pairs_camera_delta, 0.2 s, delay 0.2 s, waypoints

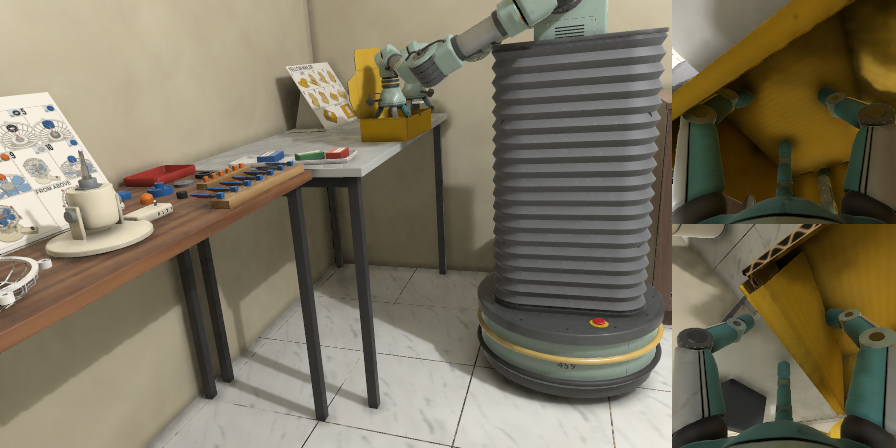R 286 -374 1921, 7 91 40, -100 9 -3, 83, tips 0 -46 147, 49 28 146, -39 23 146. L 195 -306 1757, 11 95 29, -88 -5 47, 85, tips 0 51 147, 41 -24 147, -47 -25 146. Base. Camera 1029, -10 -95 -30

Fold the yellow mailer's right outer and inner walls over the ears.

R: position x=+4 y=+4 z=+11 rotation rx=+1.0 ry=+0.2 rz=-0.8 grip=-16 thumb thumb_x=+0 thumb_y=+1 thumb_z=+0 index index_x=-33 index_y=-21 index_z=-6 middle middle_x=+0 middle_y=+0 middle_z=+0 | L: position x=+1 y=+15 z=+0 rotation rx=+0.1 ry=-0.5 rz=+0.2 grip=+3 thumb thumb_x=+0 thumb_y=-1 thumb_z=+0 index index_x=+8 index_y=-3 index_z=+1 middle middle_x=+4 middle_y=+3 middle_z=+1 | base forward=+0 left=+0 turn_left=+0.0
